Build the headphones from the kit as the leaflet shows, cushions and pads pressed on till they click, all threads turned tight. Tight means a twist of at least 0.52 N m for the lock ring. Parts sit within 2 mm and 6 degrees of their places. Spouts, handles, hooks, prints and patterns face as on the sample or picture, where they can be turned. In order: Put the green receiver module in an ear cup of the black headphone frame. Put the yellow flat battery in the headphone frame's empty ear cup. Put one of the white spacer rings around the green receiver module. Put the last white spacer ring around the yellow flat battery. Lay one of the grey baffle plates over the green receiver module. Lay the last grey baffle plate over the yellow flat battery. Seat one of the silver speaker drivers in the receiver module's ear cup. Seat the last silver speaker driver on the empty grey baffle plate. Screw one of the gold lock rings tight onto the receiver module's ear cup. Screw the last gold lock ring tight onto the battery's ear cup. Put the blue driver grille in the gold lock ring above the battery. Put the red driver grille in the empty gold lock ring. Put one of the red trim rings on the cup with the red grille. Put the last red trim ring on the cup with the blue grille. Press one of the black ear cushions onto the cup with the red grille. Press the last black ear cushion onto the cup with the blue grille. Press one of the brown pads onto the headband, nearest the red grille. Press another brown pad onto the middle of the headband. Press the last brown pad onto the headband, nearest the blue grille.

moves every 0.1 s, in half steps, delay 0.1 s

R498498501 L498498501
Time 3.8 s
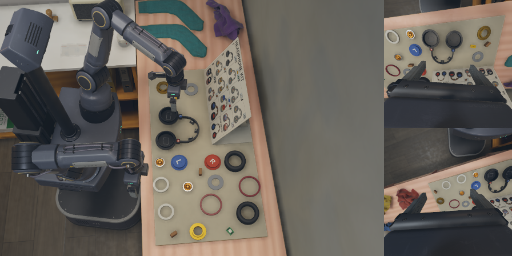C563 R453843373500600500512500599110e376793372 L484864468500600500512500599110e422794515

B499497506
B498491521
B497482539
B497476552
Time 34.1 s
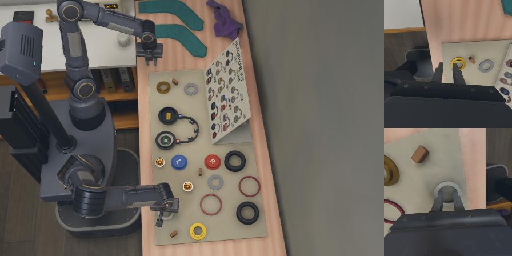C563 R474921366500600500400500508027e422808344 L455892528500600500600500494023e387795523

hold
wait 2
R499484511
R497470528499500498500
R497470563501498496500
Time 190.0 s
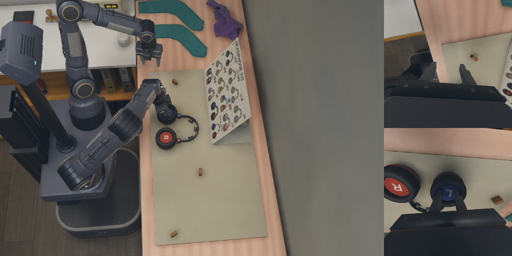C563 R473911476521598505476500597029e444810409 L454893529500600500598500482057e387795522

R499476496
R499456490
R501454466501498502500
R503470437499494502500
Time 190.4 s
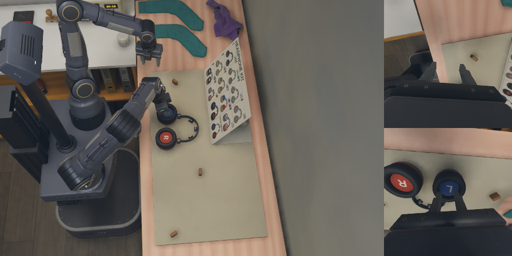C563 R473904473521598505476500597029e442808405 L454893529500600500598500482057e387795522

R507488407497492505500e494482421
R509500385497490505500e493484408
R510506373497490505500e486486404
R508506373497488505500
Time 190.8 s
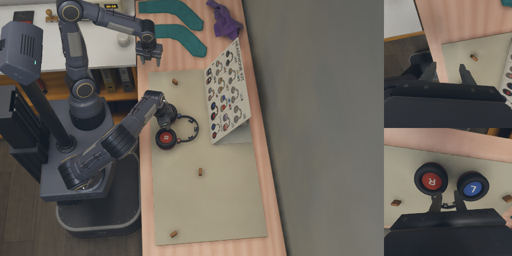C563 R475903451517598505469501595029e440804386 L455892529500600500598500482057e387795522

R509508371495488505500
R510508373495490505500
R510508373495490505500
R510506373497488505500
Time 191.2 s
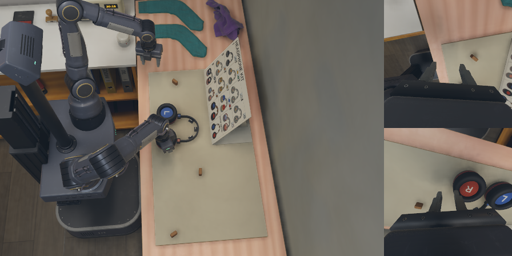C563 R477905423513599503461502592029e432802369 L454892529500600500598500482057e387795522

R508506375497488505500
R508506375495490505500
R509508371495488505500
R510506374497488505500
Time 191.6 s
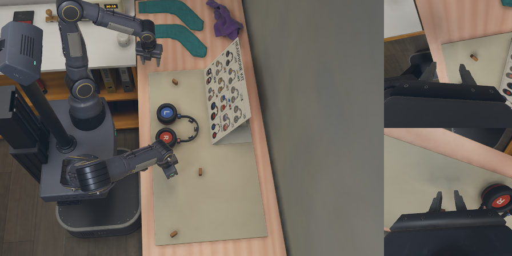C563 R479907397509600503454502589029e423801359 L454892529500600500598500482057e387795522

R510506373497488505500
R508506375497488505500
R510506374495488505500e488512466
R510506373495488505500
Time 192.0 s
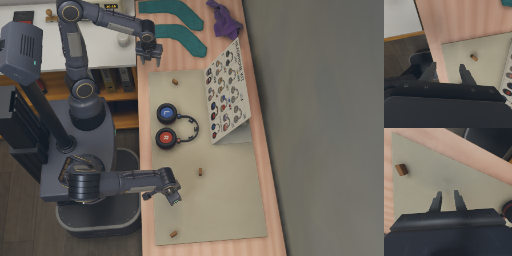C563 R481908370505600502446501584029e418802352 L454892529500600500598500482057e387795522

R510508373498488507500
R508506381499490504500
R505504407499492502500
R502502435497494503500
